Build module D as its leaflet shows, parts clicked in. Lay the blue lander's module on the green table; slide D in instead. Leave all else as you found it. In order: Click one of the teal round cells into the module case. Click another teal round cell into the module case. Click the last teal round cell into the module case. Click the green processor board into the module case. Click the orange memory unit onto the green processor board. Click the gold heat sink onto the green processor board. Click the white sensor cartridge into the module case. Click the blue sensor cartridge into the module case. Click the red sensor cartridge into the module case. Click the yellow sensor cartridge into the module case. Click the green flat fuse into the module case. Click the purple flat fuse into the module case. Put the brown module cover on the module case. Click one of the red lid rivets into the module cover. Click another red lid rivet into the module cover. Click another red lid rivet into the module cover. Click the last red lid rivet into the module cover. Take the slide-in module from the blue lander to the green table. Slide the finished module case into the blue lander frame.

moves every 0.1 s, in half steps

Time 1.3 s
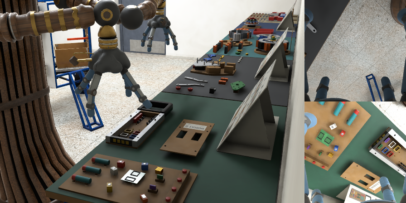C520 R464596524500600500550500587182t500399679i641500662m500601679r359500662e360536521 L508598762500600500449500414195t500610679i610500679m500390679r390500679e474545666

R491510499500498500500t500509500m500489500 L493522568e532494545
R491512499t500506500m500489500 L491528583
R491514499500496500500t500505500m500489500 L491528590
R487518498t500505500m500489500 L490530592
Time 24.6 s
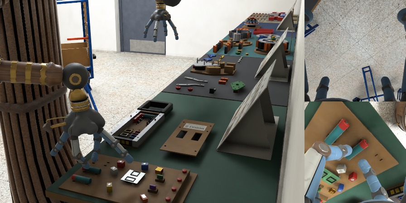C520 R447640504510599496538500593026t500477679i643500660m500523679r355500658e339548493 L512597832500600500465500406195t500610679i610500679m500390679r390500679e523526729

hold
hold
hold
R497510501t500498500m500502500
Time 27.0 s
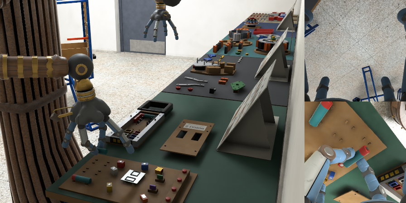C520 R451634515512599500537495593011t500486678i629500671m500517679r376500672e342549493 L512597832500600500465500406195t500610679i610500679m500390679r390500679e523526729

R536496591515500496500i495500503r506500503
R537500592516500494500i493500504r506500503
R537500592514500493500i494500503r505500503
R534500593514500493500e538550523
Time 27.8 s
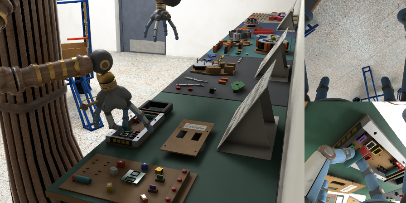C520 R469634557520595522536472589011t500486678i617500676m500517679r384500677e359569501 L512597832500600500465500406195t500610679i610500679m500390679r390500679e523526729

R534500593514500493500i498500501e541548537
R534500593514500493500e538550540
R536500591514500493500e541546539
R537500592516500494500e540544541
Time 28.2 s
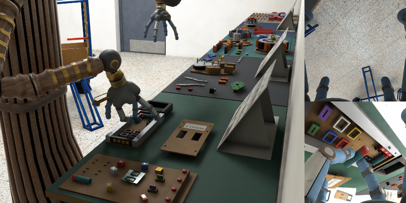C520 R479634581525591534534459585011t500486678i616500677m500517678r384500677e368579509 L512597832500600500465500406195t500610679i610500679m500390679r390500679e523526729

R537502592517502492500e537544546
R535506588514502493500e534542547
R533510584511500495500e537540549
R526512570506500494500
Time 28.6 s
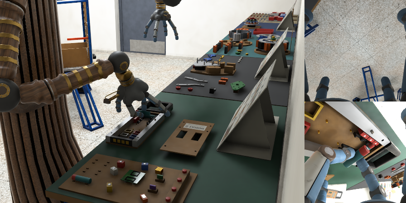C520 R487636599528587541533451580011t500486678i615500677m500517678r384500677e377588519 L512597832500600500465500406195t500610679i610500679m500390679r390500679e523526729

R517512547505500496500
R509508526
R502502511
hold
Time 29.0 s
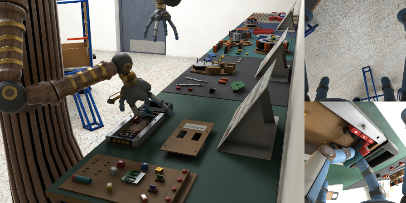C520 R490638607529585543533449579011t500486678i615500677m500517678r384500677e380591524 L512597832500600500465500406195t500610679i610500679m500390679r390500679e523526729

hold
hold
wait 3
R498498496
hold
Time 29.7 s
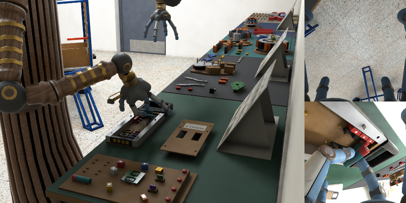C520 R490638607529585543533449579011t500486678i615500677m500517678r384500677e380591523 L512597832500600500465500406195t500610679i610500679m500390679r390500679e523526729

hold
hold
R497510498
R497520498
R498522499
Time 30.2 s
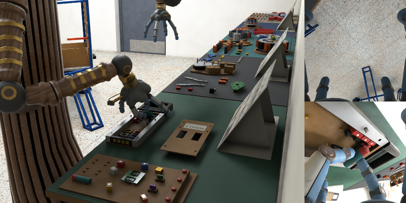C520 R490640607529585543533449579011t500486678i615500677m500517678r384500677e379591523 L512597832500600500465500406195t500610679i610500679m500390679r390500679e523526729

R498520499
R496516499
R497512501
R498510499
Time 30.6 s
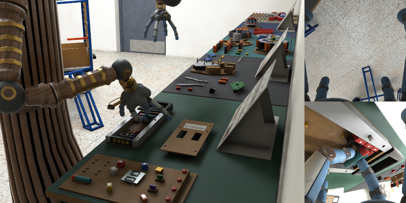C520 R490644607529585543533449579011t500486678i615500677m500517678r384500677e379591524 L512597832500600500465500406195t500610679i610500679m500390679r390500679e523526729

R497510498
hold
L498498499
hold
hold
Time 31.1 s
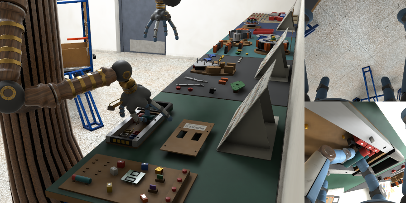C520 R490645607530585544532448579011t500486678i615500677m499517679r384500677e379591524 L512597832500600500465500406195t500610679i610500679m500390679r390500679e523526729

R498498499500500500500
hold
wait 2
R496502499499498497500t500509495m501484491
R496504499498496499500t500504498m500493497
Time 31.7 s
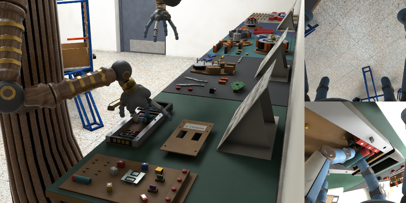C520 R490645607530585544531448580012t500486678i615500677m499517679r384500677e378591523 L512597832500600500465500406195t500610679i610500679m500390679r390500679e523526729

R499502497499494512500t500499500m501500500
R501496496500494522500m501501500
R501490498489496519500t500498500m501501499
R498486499481498514500t500501500i530500480m501496498r470500480
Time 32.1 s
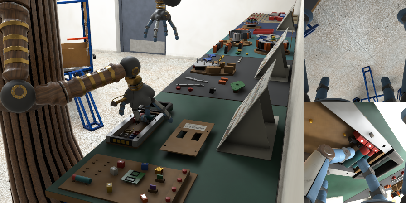C520 R490644606517590540534457583015t500484678i616500677m500519679r384500677e388591523 L512597832500600500465500406195t500610679i610500679m500390679r390500679e523526729

R496482499484500506500t500503498i528500483m500491496r472500483
R495484497492500502500t500507497i515500491m500488495r485500491
Rt500500501i509500492m500500501r491500493
R498496496t500501502i505500495m500500502
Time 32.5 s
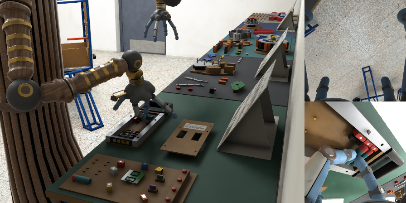C520 R489641606515593535535462586004t500488677i641500661m500512677r358500661e393590523 L512597832500600500465500406195t500610679i610500679m500390679r390500679e523526729

R498498499t500500502m500501503
R499502502t500504501m500498502
R499508502t500504500m500496500r499500499
R498512499t500505500m500497500
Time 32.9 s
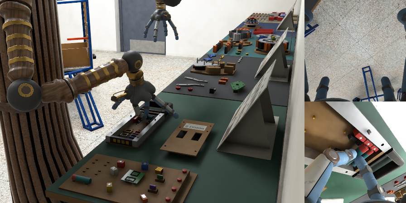C520 R490642606515592535535462586001t500491679i645500657m500512679r354500658e393590523 L512597832500600500465500406195t500610679i610500679m500390679r390500679e523526729

R497514498t500502499i500500501m500496498
R498518499t500503497i498500502m500491495r503500503
R498518499i494500505r506500505
R498518499i493500506m500492495r507500506
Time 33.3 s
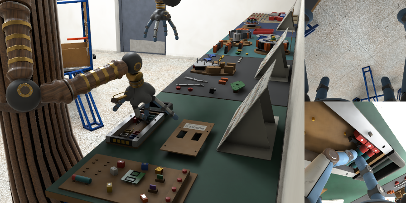C520 R489643606516592535535461585000t500492678i643500660m500512679r357500660e392590523 L512597832500600500465500406195t500610679i610500679m500390679r390500679e523526729

R497518498t500503498i492500506r506500505
R497520498i492500506r506500505
Ri492500506
Ri493500505r502500501
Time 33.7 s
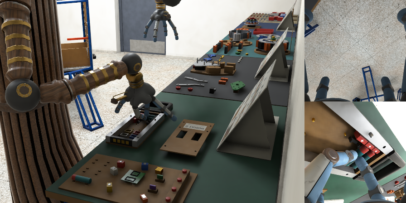C520 R489644606516592536535461585001t500493677i634500667m500513678r364500666e392590523 L512597832500600500465500406195t500610679i610500679m500390679r390500679e523526729

hold
hold
R498500499
R496482495496500502500m500493497r495500497
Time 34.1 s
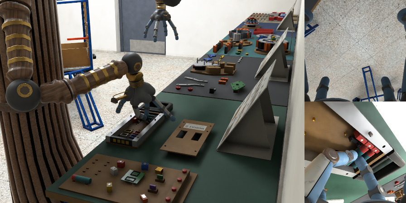C520 R489643606515592535535462585000t500493677i630500670m500511678r370500670e392590523 L512597832500600500465500406195t500610679i610500679m500390679r390500679e523526729

R491462482t500501500m500498499r497500498
R481450461497500501500t500495501i506500496m500506501r495500496e493484478
R468464436493500500500t500488501i511500492m500511501r492500494e473478468
R460484416490500501500t500486501i513500491m500512501r490500492
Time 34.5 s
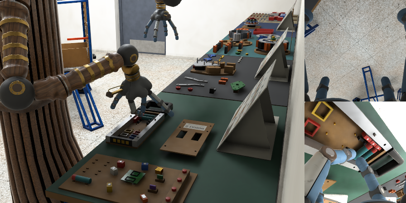C520 R485635595515594531536466587011t500486678i637500665m500516678r362500665e389587518 L512597832500600500465500406195t500610679i610500679m500390679r390500679e523526729

R457496406491500503500t500489501i510500492m500508501r491500493
R459502403491500503500i506500495r495500495
R459502403491500503500t500498501i504500497r497500497
R458502405489500502500r496500497
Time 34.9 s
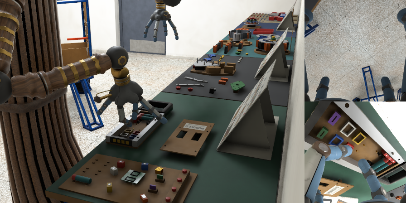C520 R477635576514596525536472589025t500478679i645500658m500522679r359500662e376578508 L512597832500600500465500406195t500610679i610500679m500390679r390500679e523526729

R458502405489500502500r497500497e446464469
R456502404491500503500r496500496e447464472
R456502404491500503500i502500498r498500498e448460473
R458500405489500502500i502500498e450460474
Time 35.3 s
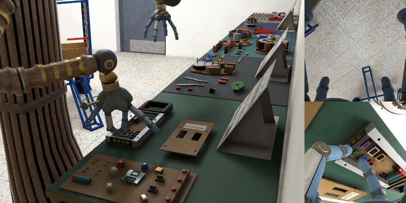C520 R467635552513598516537480591025t500478679i644500659m500522679r354500658e362570501 L512597832500600500465500406195t500610679i610500679m500390679r390500679e523526729

R458500405489500502500e451460477
R458502405489500502500e452460482
R458502405492500502500i503500497
R458502405492500502500
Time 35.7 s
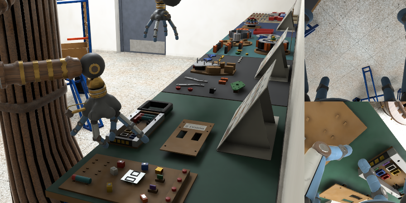C520 R459636533512599510537486592025t500478679i644500660m500522679r354500657e350560497 L512597832500600500465500406195t500610679i610500679m500390679r390500679e523526729

R458502405489502502500
R459502406489502502500
R459502406489500502500
R458504405489500502500
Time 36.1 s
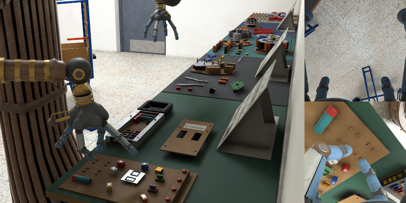C520 R449637508510599501537495593025t500478679i644500660m500522679r354500657e340551495 L512597832500600500465500406195t500610679i610500679m500390679r390500679e523526729

R460510409490500501500
R463514418493500500500
R470512437e484472492
R482510459496502499500e498462482
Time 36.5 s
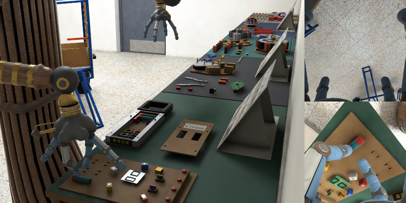C520 R442639492510599497537499593025t500478679i644500660m500522679r354500657e333545494 L512597832500600500465500406195t500610679i610500679m500390679r390500679e523526729

R490506479e503472485
hold
hold
hold
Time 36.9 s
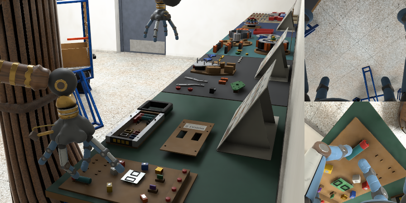C520 R441640490510599496538500593025t500478679i644500660m500522679r354500657e333541492 L512597832500600500465500406195t500610679i610500679m500390679r390500679e523526729

hold
R497500501
hold
R498500503
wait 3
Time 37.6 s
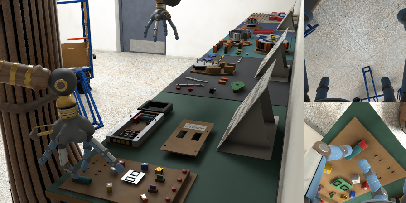C520 R441640491510599496538500593025t500478679i644500660m500522679r354500657e333541492 L512597832500600500465500406195t500610679i610500679m500390679r390500679e523526729

R500510500t500498500m500503500
R500522500
R500522500500498500500
R498516499t500504500i502500498m500497500
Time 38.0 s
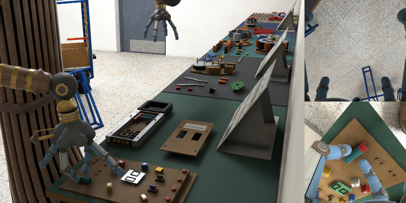C520 R441644491510599496537500593029t500476679i644500660m500525679r354500657e334543493 L512597832500600500465500406195t500610679i610500679m500390679r390500679e523526729

R498514499t500505500m500495500
R498514499t500505500
Rt500505500i503500497m500495500
R497502501t500505500m500495500
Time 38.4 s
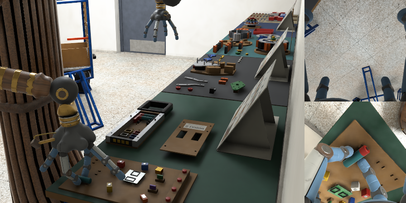C520 R441646490510599496537500593018t500482679i642500661m500520679r354500657e335544493 L512597832500600500465500406195t500610679i610500679m500390679r390500679e523526729

Rt500505500m500495500
Rm500500499
Rt500505497i503500497m500493496r502500502
Rt500509494i499500501m500486492r507500506
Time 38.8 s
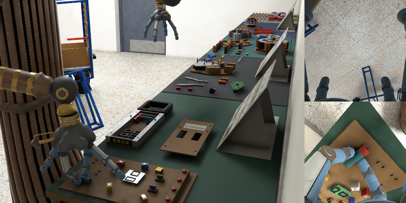C520 R441646490510599496537500593014t500485679i642500661m500519679r354500658e335544493 L512597832500600500465500406195t500610679i610500679m500390679r390500679e523526729

R499500502t500511492i495500504m500481489
R499486502i493500506r508500506
R499468504t500511494i492500506r508500506
R504450515503502499500i493500505r508500506
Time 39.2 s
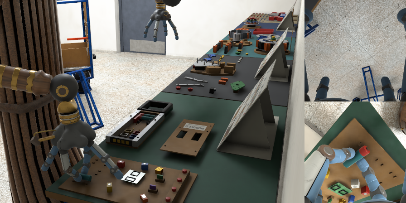C520 R441643491510599496537500593012t500486678i635500667m500517678r363500665e334543493 L512597832500600500465500406195t500610679i610500679m500390679r390500679e523526729

R512444532i495500503r508500505
R522458558507500497500r508500505
R531478576513500494500i501500499r508500505
R534492585515500496500r508500505
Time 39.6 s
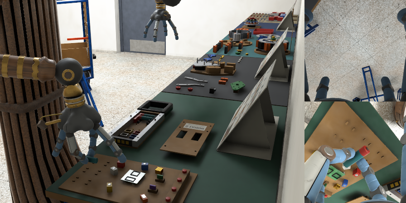C520 R447634503512599501538494592012t500486678i624500674m500517678r373500671e336543492 L512597832500600500465500406195t500610679i610500679m500390679r390500679e523526729

R537496589513500494500r509500505
R537500592513500494500
R536500591513500494500
R534500593513498494500r503500501
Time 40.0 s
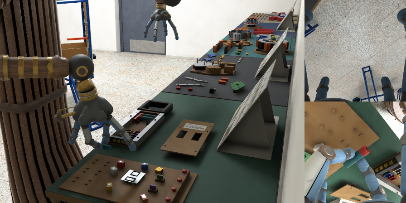C520 R455634524516598511538484591012t500486678i624500674m500517678r381500676e343551493 L512597832500600500465500406195t500610679i610500679m500390679r390500679e523526729

R536500591513500494500
R536500591513500494500
R536498591514500493500
R537498589514500493500
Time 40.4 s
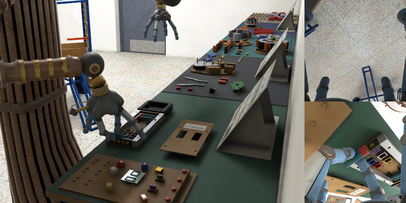C520 R464634545520596521537473589012t500486678i624500674m500517678r384500677e351560496 L512597832500600500465500406195t500610679i610500679m500390679r390500679e523526729

R537500589513500494500e540550527
R536500591513500494500
R536500591512500493500
R536500591512500493500
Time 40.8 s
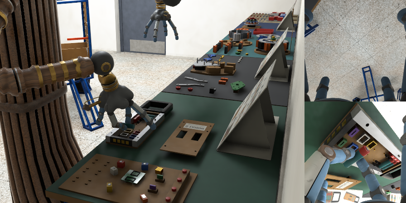C520 R473634566524593530536463586012t500486678i624500674m500517678r384500677e361571502 L512597832500600500465500406195t500610679i610500679m500390679r390500679e523526729

R536500591514500493500
R535502588514500493500e536550540
R533504587514500493500
R532506586512500493500
